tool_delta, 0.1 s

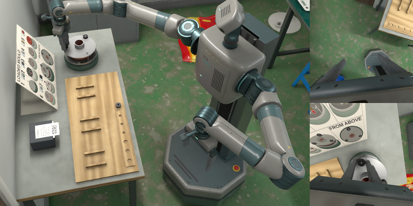R -461 1482 1558, 0 100 0, 22 0 97, 39. L 215 1314 758, 0 100 0, -60 0 80, 128. Base. Camera 1608, 3 79 61, 100 -3 0

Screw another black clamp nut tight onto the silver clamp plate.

R500500500500500459500 L500500500 B500500500
